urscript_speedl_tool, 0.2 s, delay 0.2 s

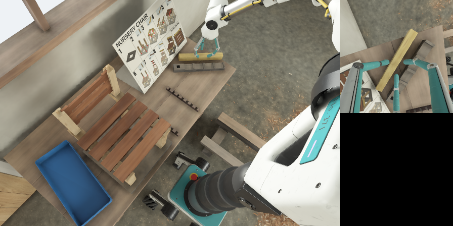R 249 940 762, 0 100 0, 9 0 -100, 49, tips 0 -31 199, 27 16 199, -27 15 199. Base. Camera 966, 7 92 40, 100 -8 0

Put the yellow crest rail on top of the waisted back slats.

speedl(in_tool([-0.015, -0.008, 0.074, 0.02, -0.03, 0.00]), a=5)
rq_move(183)
set_thumb([0.000, 0.000, 0.000])
set_index([0.000, 0.000, 0.000])
set_middle([0.000, 0.000, 0.000])
set_base([0.000, 0.000, 0.00])
